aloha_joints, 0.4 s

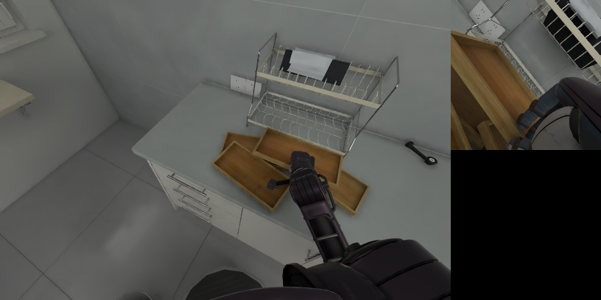R joints -17 21 9 134 -12 -72 33, 387 -327 915, 26 -25 -93, 83 -44 35, 1, tips 14 28 104, 18 44 106, 2 40 105, -11 38 102, -23 40 92. Torso joints 724. Base. Head -16 52. Camera 122 -23 1438, 59 -17 -79, -27 -96 0
[-0.298, 0.369, 0.154, 2.347, -0.208, -1.262, 0.582, 0.02, 0.014, 0.028, 0.104, 0.018, 0.044, 0.106, 0.002, 0.040, 0.105, -0.011, 0.038, 0.102, -0.023, 0.040, 0.092, 0.724, 0.000, 0.000, 0.000, -0.276, 0.909]

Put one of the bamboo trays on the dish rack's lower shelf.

[-0.144, 0.377, 0.107, 2.193, -0.246, -1.233, 0.562, 0.00, 0.015, 0.055, 0.091, 0.016, 0.025, 0.096, 0.004, 0.034, 0.101, -0.010, 0.034, 0.100, -0.023, 0.040, 0.092, 0.724, 0.000, 0.000, 0.000, -0.276, 0.909]
